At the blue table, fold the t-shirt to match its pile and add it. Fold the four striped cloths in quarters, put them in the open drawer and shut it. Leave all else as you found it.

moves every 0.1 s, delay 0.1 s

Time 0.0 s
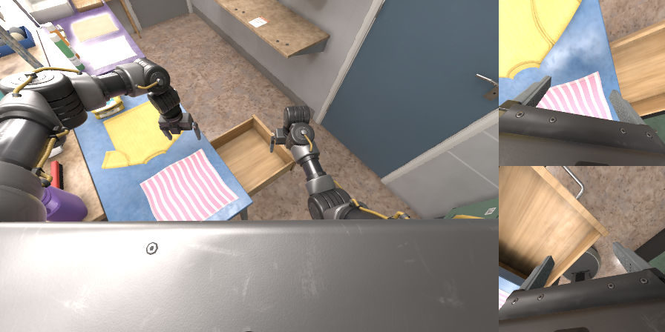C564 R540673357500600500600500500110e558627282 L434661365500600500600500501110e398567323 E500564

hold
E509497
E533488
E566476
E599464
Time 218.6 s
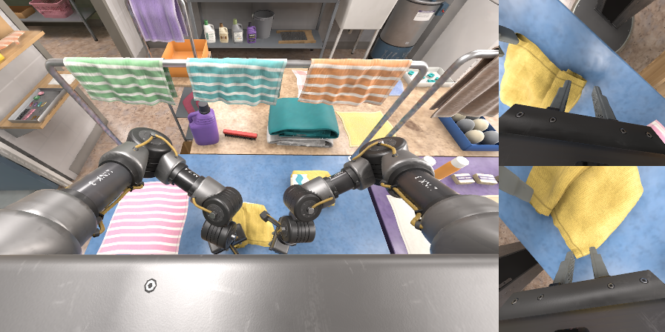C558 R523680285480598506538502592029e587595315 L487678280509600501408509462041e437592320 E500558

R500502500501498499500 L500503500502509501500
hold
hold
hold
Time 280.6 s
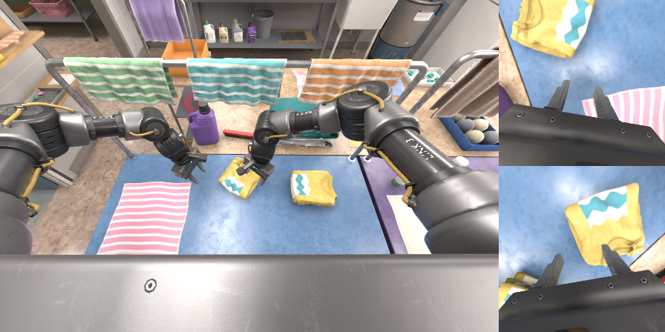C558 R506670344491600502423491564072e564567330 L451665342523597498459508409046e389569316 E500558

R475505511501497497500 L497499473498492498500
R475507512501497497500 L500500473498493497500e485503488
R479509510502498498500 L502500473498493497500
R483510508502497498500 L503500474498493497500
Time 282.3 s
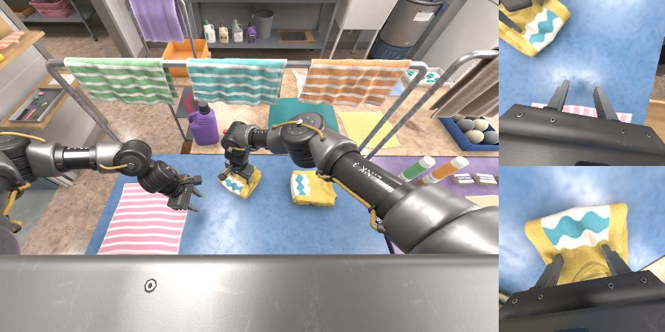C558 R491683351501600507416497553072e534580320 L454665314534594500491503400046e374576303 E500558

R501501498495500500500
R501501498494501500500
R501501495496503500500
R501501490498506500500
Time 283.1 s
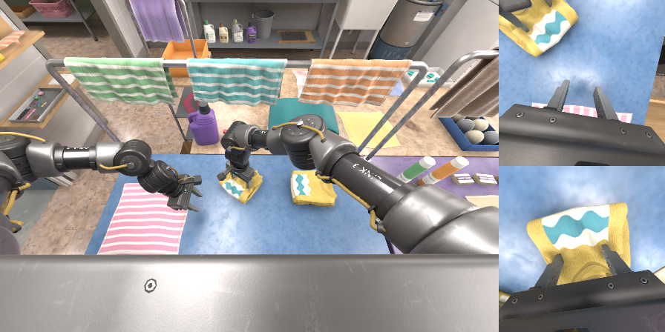C558 R492684345501600499421502562072e535581320 L454665314534594500491503400046e374575303 E500558

R505501479500509500500
R506501479500509501500
R507501478500510501500 L500499500
R508501478500510500500
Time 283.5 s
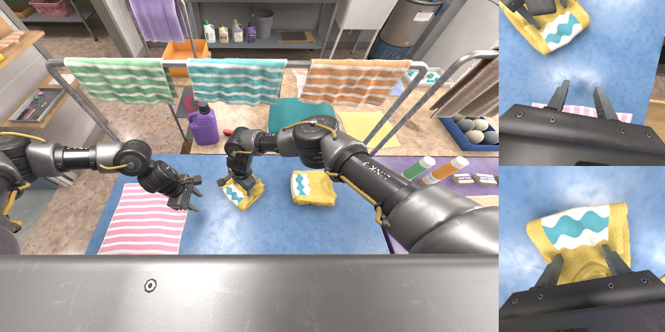C558 R494684337501600499430501572072e543583321 L454665314534594500491503400046e375575303 E500558

R508501477500509500500
R510501477500509500500
R511501477500510500500
R512501477500510500500
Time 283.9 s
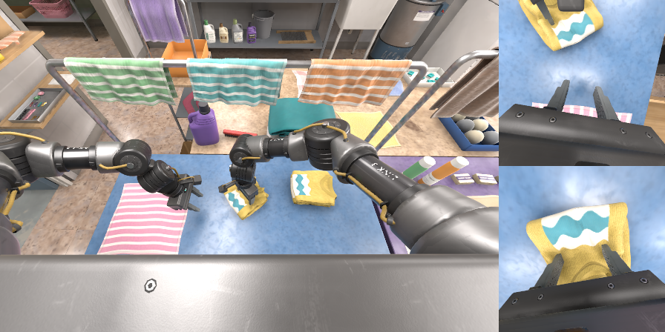C558 R497684328501600499440501580072e550586322 L454665314534594500491503400046e374575303 E500558

R513501477500510500500
R513501477500510500500
R514501478499510500500
R515501478499509500500
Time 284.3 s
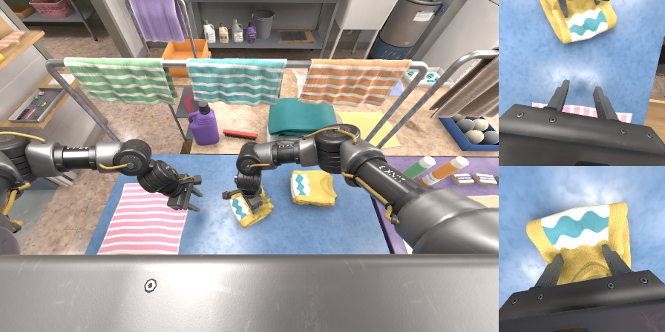C558 R502684319501600499452501588072e557589321 L454665314534594500491503400046e374575303 E500558

R518501479500509500500
R520501477500509500500
R522501477500510500500
R525501478500510500500
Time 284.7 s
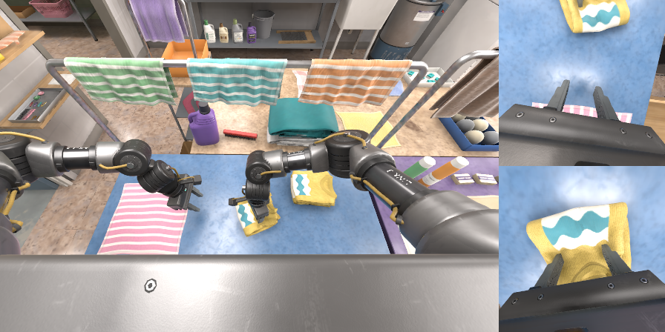C558 R509684310500600498464502593072e564593319 L454665314534594500491503400046e375575303 E500558

R526501479500510500500
R526501480500509500500
R527501482500509500500
R528501484500510500500
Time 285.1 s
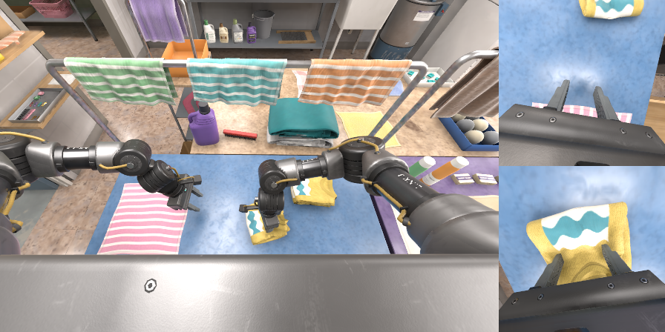C558 R518684302500600498477502597072e574596317 L454665314534594500491503400046e374575303 E500558

R529501485500510500500
R529501488500509500500
R529501490500509500500
R528502493500510500500
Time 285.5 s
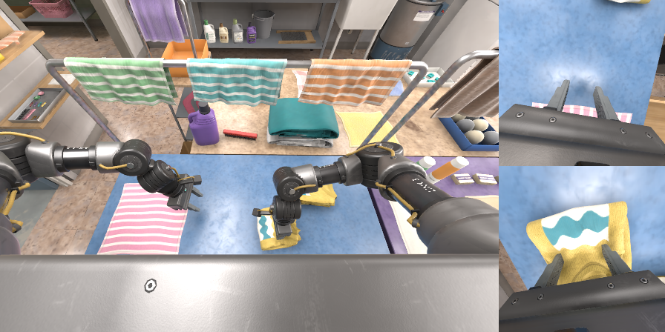C558 R529684296499600498490502599072e586597314 L454665314534594500491503400046e374575303 E500558

R527501494500509500500
R526501495500506499500
R526501495500503499500
R525502496
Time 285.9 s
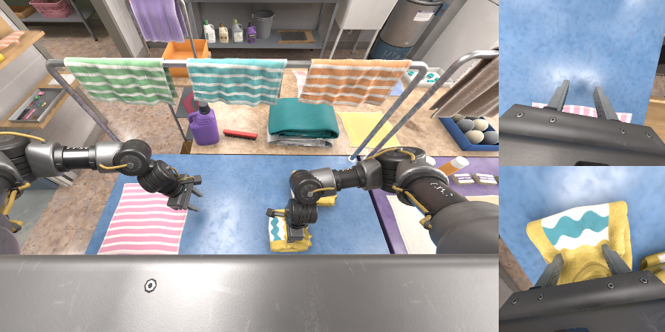C558 R540684294499600498501502600072e597597311 L454665314534594500491503400046e374575303 E500558

R526501496501501500500
R526501497
R525501497
R524501498
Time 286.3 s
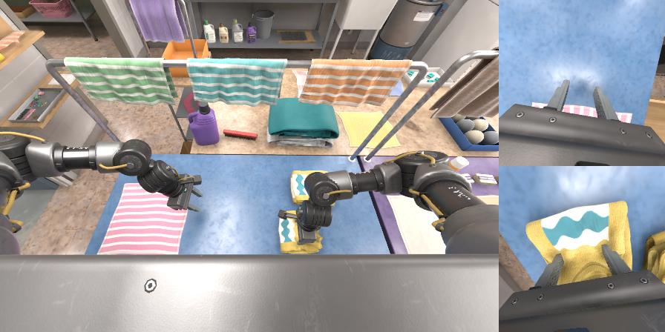C558 R550684292499600498503502600072e607596306 L454665314534594500491503400046e375575303 E500558

R523501498500500500500
R522501498
R520501498
R519501499
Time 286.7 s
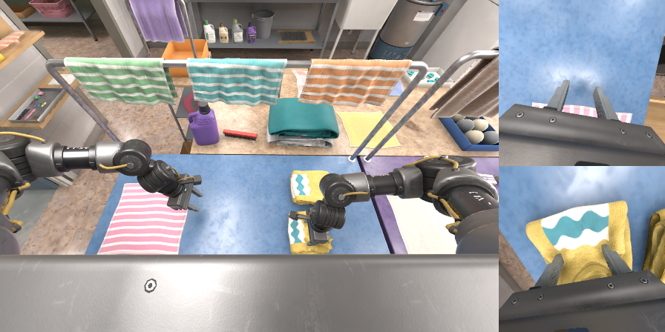C558 R559684291499600498503502600072e617593301 L454665314534594500491503400046e374575303 E500558

R518501499
R518501500
R514501500
hold
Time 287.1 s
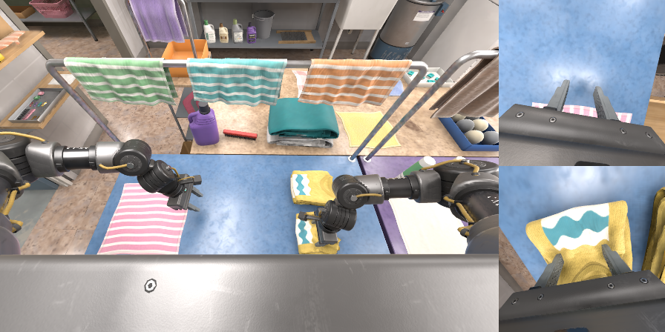C558 R566684291499600498503502600072e624591297 L454665314534594500491503400046e374575303 E500558

hold
hold
hold
hold
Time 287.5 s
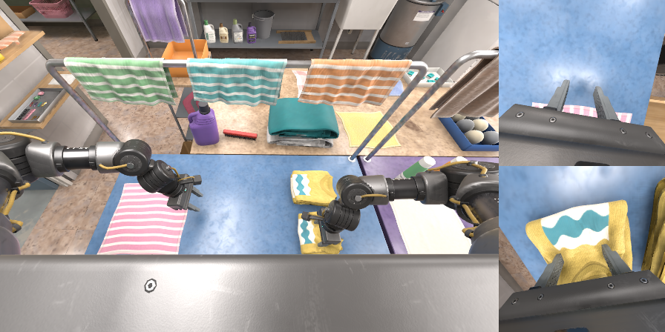C558 R567684291499600498503502600072e625591296 L454665314534594500491503400046e374575303 E500558

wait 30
R501501500 L501500500
R501500498 L506500499
R500500495 L512500498499500499500
R500500492 L517500497499499499500
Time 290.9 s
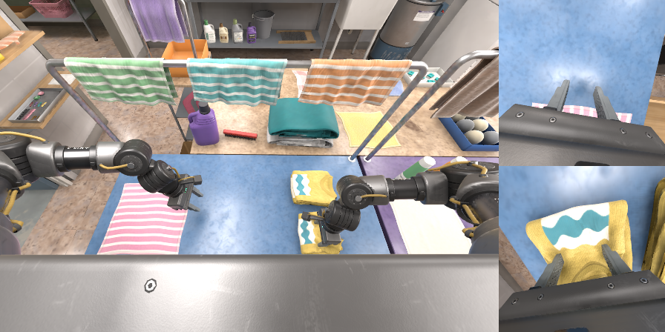C558 R568684290499600498503502600072e626591296 L455665314534594500491503400046e375576303 E500558

R500501491 L519500496499499499500
R500501492 L521500495
R500500493 L523500495499499500500
R500496495500500501500 L526500494498499499500e523504515
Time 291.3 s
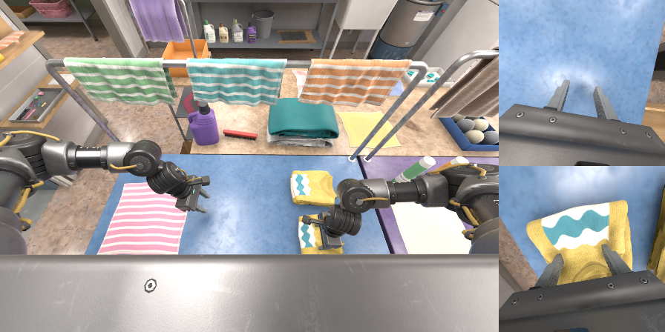C558 R567684287499600498503502600072e626592295 L462665313535593499492502400046e380578307 E500558

R500492498 L529500494e524505515
R501488500501500502500 L531500495499500499500
R501486500501500502500 L533500495499499499500
R501485500500499502500 L533500494498499499500
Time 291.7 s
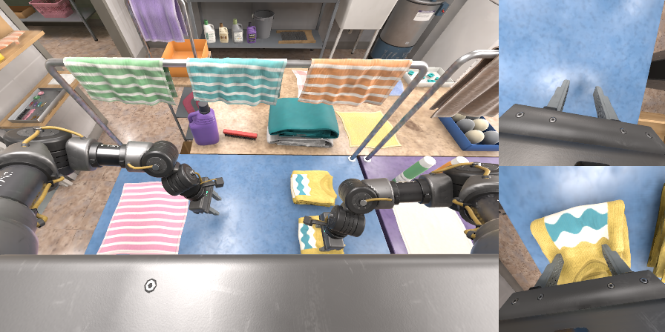C558 R567681286498600499503501600072e627590294 L474664311536593497493500400046e390580312 E500558

R500484501500499502500 L535500493
R502485502500500502500 L536500494499499500500
R504487503500500502496 L537500494499499499500
R509487503500500502500 L538500494499499499500
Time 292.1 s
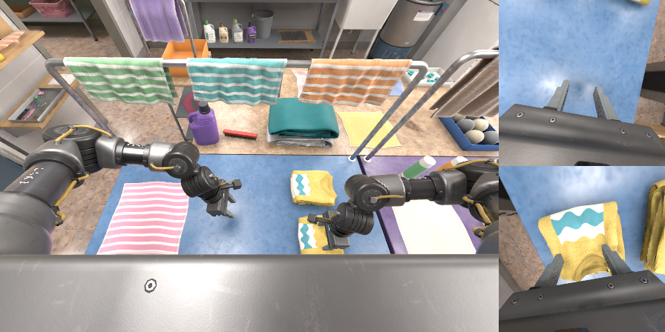C558 R568674286495600499502501600072e630586294 L488665308537593496494498400046e403584317 E500558

R514487504500500502500 L538500494499499499500e537504509
R519488505501500502496 L537500495499499499500
R522489507501500502500 L537501495
R524490507500500502496 L536503495499500499500
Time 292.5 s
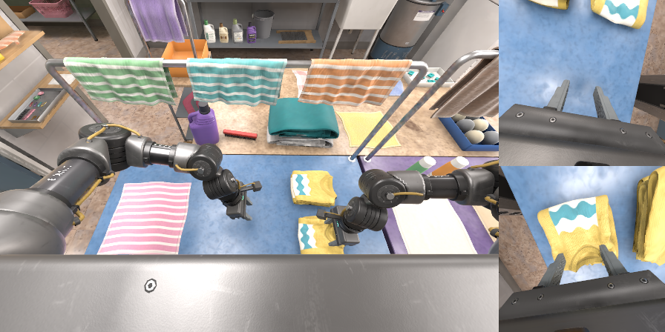C558 R573669288492600499502501600064e637580290 L503665306539592495496496400046e417587321 E500558

R525492508500500502500 L536504495498499499500
R525494507500500502496 L534505496
R523497506500499502500 L533505496499499499500
R521499506500499502496 L531505496499499499500
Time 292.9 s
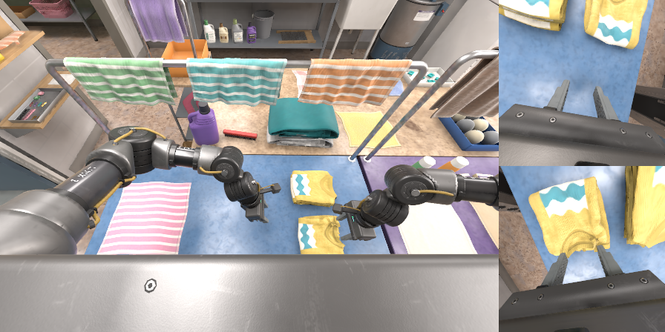C558 R583666291489599500502501600056e646573280 L518667304539592493497494400046e431590321 E500558

R520500505501500502500 L529505496
R518500505501500502496 L527505497499499499500e526502498
R516499505500500502500 L525505498
R515499505500500502500 L522505498499499499500
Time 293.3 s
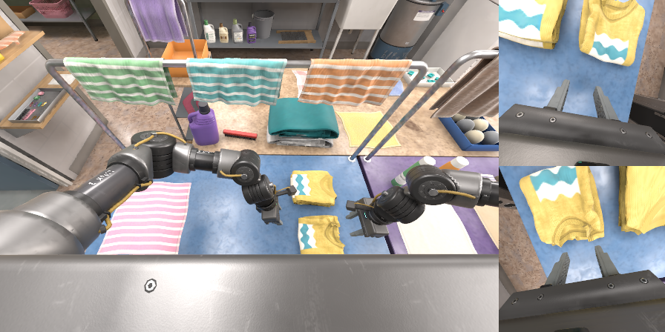C558 R592666293487599500501500600048e651568272 L530669303541591492498492400046e443592319 E500558

R513499505501500502500 L520504498498499499500
R511500503501500502500 L517503498
R509500502 L513502498499500499500
R505500501500500501497 L508501499
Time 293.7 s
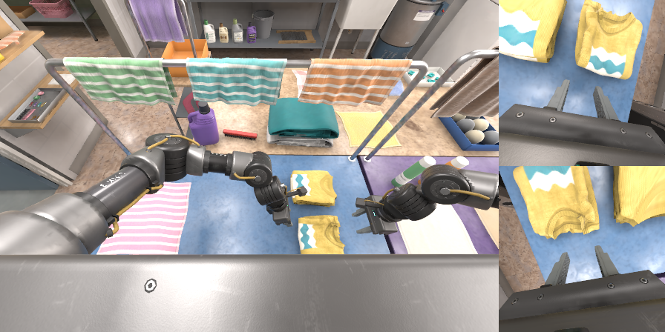C558 R597665295484599501501499600048e654565267 L539670302541591491499490400046e451593318 E500558

hold
hold
L499500500
hold
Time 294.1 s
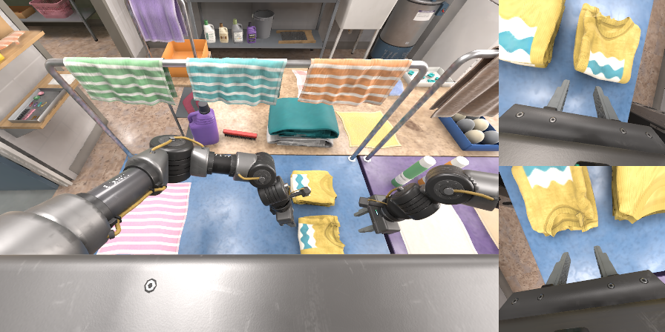C558 R599665296483598501501499600045e654564266 L541671302542590490499490401046e452594317 E500558

hold
hold
R496500502499500500500 L503500500500500500497
R490501505498500500500e495501515 L507501501499500500497
R486502507497500500500e491506520 L510501501
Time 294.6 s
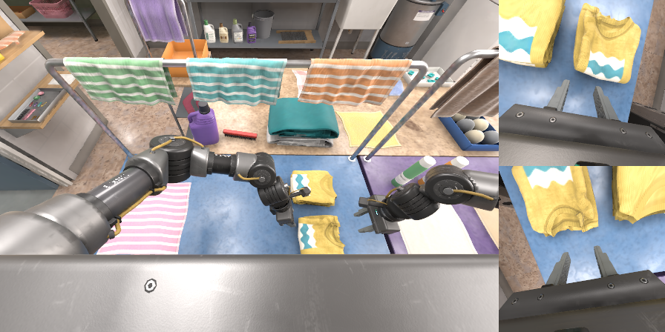C558 R598665296483599500501500600045e654565267 L541671302542590490499490401046e453594317 E500558

R484503508497500500500e490507521 L512502502
R482504508497500500500e488511521 L513503501
R482506509497500500500e487511522 L514504501499500501500
R482508508 L513506501
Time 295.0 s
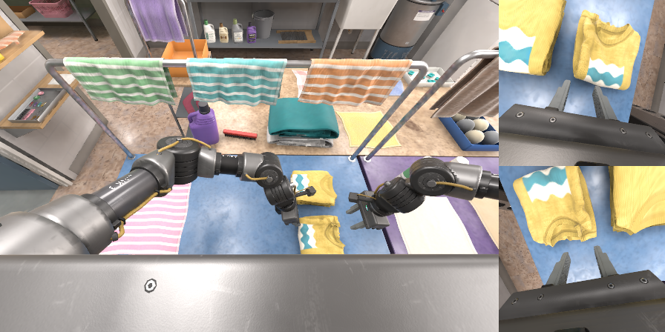C558 R592667299483598497501504600045e650567275 L546672302542590489499489401043e458594316 E500558

R484510508498500500500 L513506501
R487512506497500500500 L510508500
R488513505497500500500 L509509500
R490515503498500500500 L508511500499500500500
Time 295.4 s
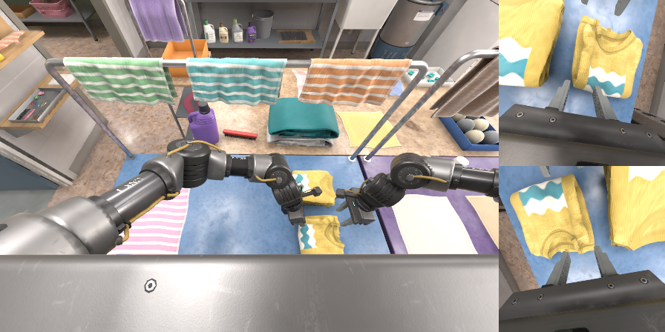C558 R585671302482598493501507600045e645572283 L551674302541590488499488401043e464594314 E500558

R492517503498500500500 L507511501
R495518502498500500500 L505512501
R496518502497500500500 L504512500
R497516501 L502511499499499500500
